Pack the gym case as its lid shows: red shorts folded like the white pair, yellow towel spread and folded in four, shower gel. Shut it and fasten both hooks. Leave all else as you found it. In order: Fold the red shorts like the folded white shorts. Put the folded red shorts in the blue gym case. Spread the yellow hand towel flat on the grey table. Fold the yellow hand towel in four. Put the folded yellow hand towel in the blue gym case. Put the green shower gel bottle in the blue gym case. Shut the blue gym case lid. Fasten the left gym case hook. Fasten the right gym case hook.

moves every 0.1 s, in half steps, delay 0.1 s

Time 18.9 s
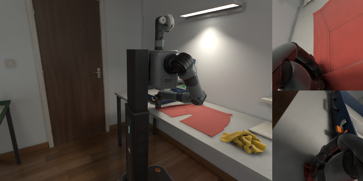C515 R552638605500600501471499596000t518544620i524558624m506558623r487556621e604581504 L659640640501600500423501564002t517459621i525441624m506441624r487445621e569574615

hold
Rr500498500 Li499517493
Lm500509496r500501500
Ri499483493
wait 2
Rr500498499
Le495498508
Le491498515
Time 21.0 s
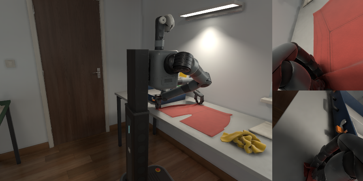C515 R553638605500600501472499596000t517545620i524558624m506558624r487555621e618553523 L659640640501600500423501564002t517459621i525441624m506441624r487446621e567573618

R502490498500498502500e502446528 L500498500
R506460499500496506500e515444511 L500480498502496500500
R510440497499496508500m500492497 L502464496m500510496
R513432493501494506500 L503458492502498498500t503476488
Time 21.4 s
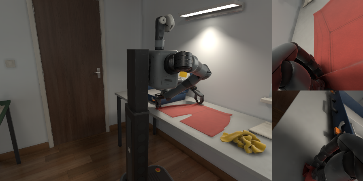C515 R553635605498600501470499595000t517545620i524558624m506557624r487554621e619541529 L659638640501600500423500563002t517459621i525441624m506441624r487446621e565575618

R515434487503494506500r500499500 L501462490502498498500
R517436485503494506500t503522489 L503464488502496498500
R520440482503494506500 L505466486500496498500
R522442480503494506500 L507466485500498496500
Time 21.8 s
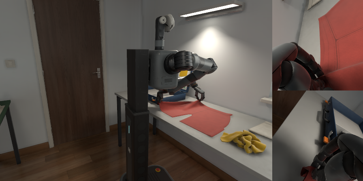C515 R557620603494600503466495594000t517545620i524558624m506557624r487553621e626530525 L660629638502600502421500561001t517459621i525441624m506441624r487446621e562576618

R524444474503494506500m500492496e529454462 L509466483502498496500
R527444470505492506500i499482493e530454456 L510468481502498498500
R529448466505494506500e528456450 L510470479502498498500
R529450462503494506500e524456448 L512472477500498498500t504475488
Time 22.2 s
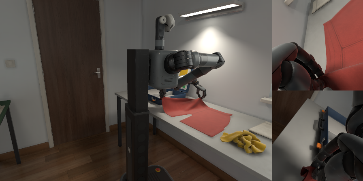C515 R562606597488599507462489592000t517545621i524558624m506557624r487553621e634518513 L662621634504600504420501560001t517459621i525441624m506441624r487446621e561578617

R532454458503494506500r500499500 L514472475500496496500
R534456457503494506500m500491496 L514474473
R534460453504494504500 L514476471502498498500i499518493r500501500
R534462451506494504500 L516476471502498496500
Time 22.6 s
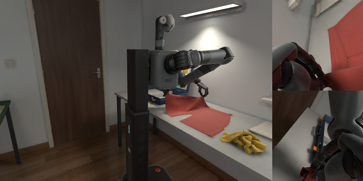C515 R568597589484598509459485590000t517544621i524557624m506557624r487552621e638512502 L665616629506600504419503558001t517459621i525441624m506441624r487446621e561579616

R536466449506494504500 L519480469502498496500m500510496
R537470447504494504500 L519482469502496498500
R539472445504494504500 L519482467500496496500
R539476443506494504500t504523488 L519486467500498496500m500510496
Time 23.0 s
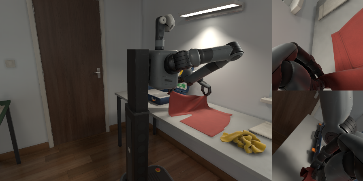C515 R576589578480597512455480587000t517544621i524557624m506556624r487552621e640505486 L669611622508599506418503556001t517459622i525441624m506441624r487447621e563579613

R539480441506494504500 L519488465502498498500t504474488
R539486439506494504500 L519488465502498496500
R539490437506494502500 L521492466500498496500i498518492
R539494437506494502500 L521496466500496496500t504474487i498519492m500511495r500501500
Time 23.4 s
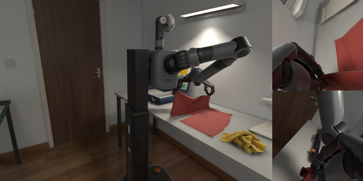C515 R585584563476596517452473584000t517544621i524557624m506556624r487552621e636499463 L674608614511599507417505555001t517459622i525441625m506441625r487447621e566579610

R539498439506496502500e474496424 L521496466
R539502437504498502500e470510421 L521498466502498498500
R540506435504500502500e464518421 L521502464502498496500e508496501
R540512435504502504500e462522425 L521504464502496496500e506496504
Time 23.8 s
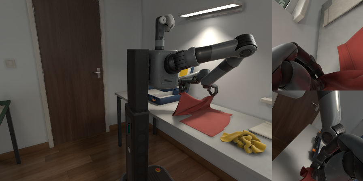C515 R594583549474594521451468581000t517544621i524557624m506556624r487552621e629501445 L679608606513599508416506553001t517459622i525441625m506441625r487448621e568578607

R537516437504500504500e460528428 L519506467502496496500
R535518439504500502500e459526438 L519508467500498496500
R528516454e469518457 L514506477e506496499
R514508479 L507502491
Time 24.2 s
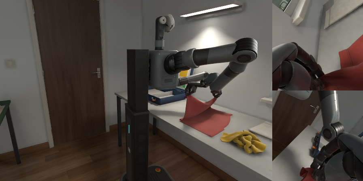C515 R602586536472593525452464580000t517544621i524557624m506556624r487552621e621506432 L683609599515598510415508552001t517459622i525441625m506441625r487448621e570578606

R502502498500500500500
hold
L498500500
hold
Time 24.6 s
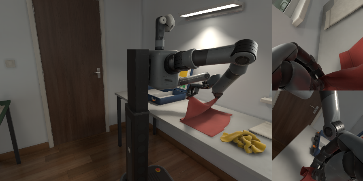C515 R602587535472593525452464580000t517544621i524557624m506556624r487552621e620506431 L684610599515598510415508552001t517459622i525441625m506441625r487448621e570577606

hold
L500500498
hold
hold
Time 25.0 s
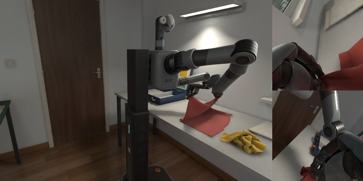C515 R602587535472593525452464580000t517544621i524557624m506556624r487552621e621506431 L683610598515598510415508552001t517459622i525441625m506441625r487448621e570578606

hold
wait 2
R500500500
R503504492 L500500496
R515512469504500502500 L507500485502498498500e501496506
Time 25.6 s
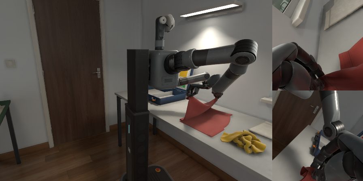C515 R603587534472593525452464580000t517544621i524557624m506556624r487552621e620506431 L683610598515598510415508552001t517459622i525441625m506441625r487448621e570578606

R526520450508500503500 L514504473502496496500e503492508
R529528442508500503500 L517510469
R529534442506500502500 L517516469500498496500
R529538446506500502500 L518518473500498496500e508498495
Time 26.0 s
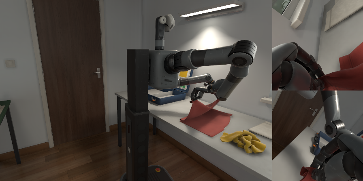C515 R608592524471591530453459578000t517544621i524557624m506556624r487552621e616508426 L686611593517598511414509550001t517459622i525441625m506441625r487448621e571576607

R526542452506502500500 L518522477502498496500e508492503
R522544454506502500500 L516522479502496496500e508494497
R520548455506500500500 L514526477500496496500e506494497
R518550457508500501500 L514526477500498496500e508492501
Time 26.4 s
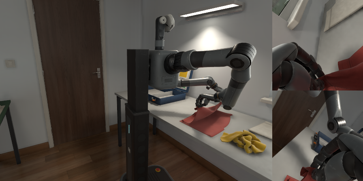C515 R614602513470589535454454576000t517544621i524557624m506556624r487552621e614511424 L691617587520597513413511548001t517459622i525441625m506441625r487448621e574575605

R517552461508500501500 L514526481502498496500e510492503
R513554465506500500500 L511530485500498496500e508494501
R511556469506500500500 L509530487500498496500e506496495
R508558473506500499500 L507530489500496496500e506496495
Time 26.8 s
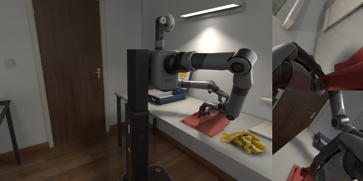C515 R617613506469586540454450573000t517544621i524557624m506556624r487552621e615516424 L693623584522597514413513547001t517459622i525441625m506441625r487448621e575574605

R506560476506502499500 L507532489500496496500e506496495
R504560478506502500500 L507532493502498496500
R501552484506500500500 L504528494502498496500
R499530492 L502516498
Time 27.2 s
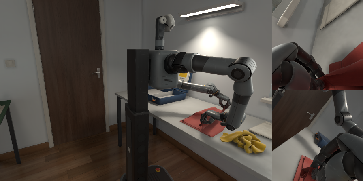C515 R618625501469584545455446571000t517544621i524557624m506556624r487552621e619524427 L695629581524596515412514545001t517459622i525441625m506441625r487448621e577573603

R498510498500500498500
hold
hold
R500498500
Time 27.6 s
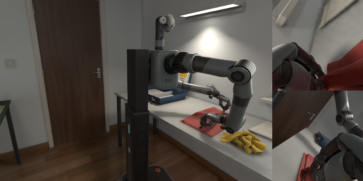C515 R618628500470584546454446570000t517544621i524557624m506556624r487552621e619527428 L695631581524596516412515545001t517459622i525441625m506441625r487448621e577573602

hold
L502500502
L502500504
hold
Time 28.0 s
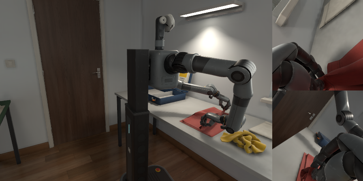C515 R618628500470584545454446570000t517544621i524557624m506556624r487552621e619527428 L695631582524596516412515545001t517459622i525441625m506441625r487448621e577573602

hold
R498506498491500493500 L500506498498500500500
R498512498481500488500 L500512496498502502500
R496514498477500486500 L500514496
R496514498477500484500 L500512498500502502500
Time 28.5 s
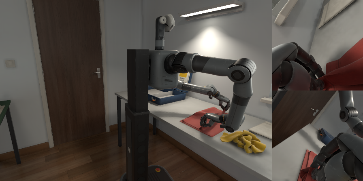C515 R618629500474588539452453574000t517544621i524557624m506556624r487552621e619525428 L695632581524596515412515545001t517459622i525441625m506441625r487448621e577573602

R496514498477500484500 L498514498500504504500
R496514498475500484500 L500514496
R494516496475500484500 L500514498498504502500
R496514498479500486500e502492502 L500512496498504502500
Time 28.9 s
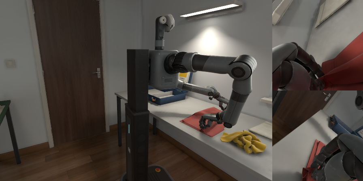C515 R618633499485596523447473580000t517544621i524557624m506556624r487553621e619522427 L695635581522597514413513547001t517459622i525441625m506441625r487448621e579572600

R498508496485500491500t502516493i499487495m500494497r500501500e500496500 L502508498500502502500t503481492i499515495m500509497r500499500
R502504494492500495500t501501499i500496498m500499499r500505500e498498498 L502504494t501496498i500506498m500503498r499494500
R502502494496500498500t500490502i500502500m500503500r499507500 L502502494t500507501i500499499m500499499r499492500
R503502492496500498500t500489503i500502500 L502502494t500507501i500499499m500499499
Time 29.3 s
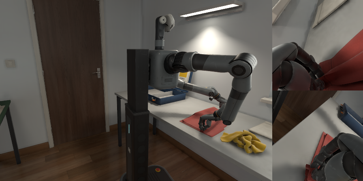C515 R618635498493599511446487583000t517544621i524557625m506557624r487554621e619520427 L695637580521597513413513548001t517459622i525441625m506441625r487447621e580571599

R504500494496500498500t500486503i501507501m500507501r499508499 L504500494t500511502i500495500m500495500r499493500
R504500496496500498500t500492502i500504501m500505501r500504500e496500496 L505500492m500496500r500496500
R502500496496500498500t500494500i501506500m500509500r499506500 L503500492t500511501i501494500m500495500r499494500
R502500494494500498500t500499500i500501500m500502500r500501500 L502500494i500498500m500498500r500498500
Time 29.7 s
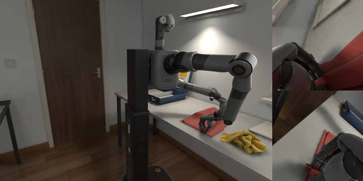C515 R619636496495600508445490583017t517530624i525563625m506563625r486563621e618520427 L696637578521597513413513548016t516470624i525437624m506437624r486437621e582570597

R504500494t500496500i500505500m500505500r500505500 L502502494t501510499i500495500m500495500r500495500
R504500496496498498500t500498500i500502500m500501500r500502500 L504502494i500498500m500497500r500497500
R502500494496500498500t500494500i501506500m500505500r499506500 L504502494t501509499i501494500m500494500r499494500
R502500494496500498500t500499500i500501500m500500499r500501500 L503500492t501506500i500496500
